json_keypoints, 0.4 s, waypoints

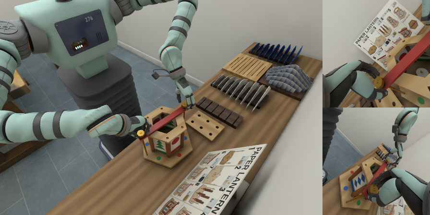R 478 -83 200, 0 2 -100, 7 100 2, 18, tips 13 24 104, 19 56 106, 3 54 105. L 501 136 201, 0 0 -100, -99 11 0, 38, tips 13 -16 104, 20 -66 105, 6 -68 105. Base. Camera 785 -234 689, -51 44 -74, 70 71 -7
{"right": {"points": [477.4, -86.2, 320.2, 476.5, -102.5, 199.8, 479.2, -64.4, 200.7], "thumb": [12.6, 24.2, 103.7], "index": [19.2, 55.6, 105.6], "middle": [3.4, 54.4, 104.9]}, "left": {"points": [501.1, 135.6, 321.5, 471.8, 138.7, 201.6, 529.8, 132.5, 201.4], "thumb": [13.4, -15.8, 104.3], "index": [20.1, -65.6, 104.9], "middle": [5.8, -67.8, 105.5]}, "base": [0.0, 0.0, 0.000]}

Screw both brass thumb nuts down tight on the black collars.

{"right": {"points": [478.0, -87.9, 320.8, 477.9, -96.9, 200.5, 479.7, -73.7, 201.1], "thumb": [16.9, 52.3, 91.4], "index": [17.0, 35.9, 97.8], "middle": [4.0, 39.2, 97.5]}, "left": {"points": [504.9, 140.4, 320.8, 475.0, 142.9, 200.9, 533.8, 137.8, 200.7], "thumb": [12.4, -13.8, 104.3], "index": [20.1, -65.6, 105.9], "middle": [5.8, -64.8, 105.5]}, "base": [0.0, -0.1, 0.000]}
